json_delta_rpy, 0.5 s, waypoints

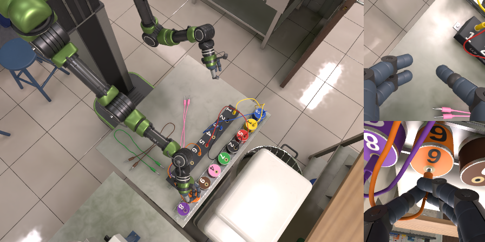R 861 -261 114, 54 -1 -84, -26 95 -18, 0, tips 0 -7 145, 12 0 144, -12 8 147. L 554 282 184, 37 18 -91, 57 -82 7, 29, tips 0 24 145, 12 -23 147, -12 -22 146. Base. Camera 855 -362 1369, -21 26 -94, 76 65 1

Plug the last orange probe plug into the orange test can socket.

{"right": {"position": {"x": -2.9, "y": 0.0, "z": -22.8}, "rotation": {"roll": 0.0, "pitch": 1.0, "yaw": 0.0}, "thumb": {"thumb_x": 0.0, "thumb_y": 13.4, "thumb_z": -6.5}, "index": {"index_x": 0.0, "index_y": -6.3, "index_z": -3.1}, "middle": {"middle_x": 0.0, "middle_y": -14.1, "middle_z": -6.1}}, "left": {"position": {"x": 0.5, "y": 0.0, "z": -0.2}, "rotation": {"roll": 0.0, "pitch": 0.1, "yaw": 0.0}, "grip": 0.24, "thumb": {"thumb_x": 0.0, "thumb_y": 0.6, "thumb_z": 0.0}, "index": {"index_x": 0.0, "index_y": -0.3, "index_z": 0.1}, "middle": {"middle_x": 0.0, "middle_y": -0.2, "middle_z": 0.2}}, "base": {"forward": -0.1, "left": -0.1, "turn_left": 0.0}}
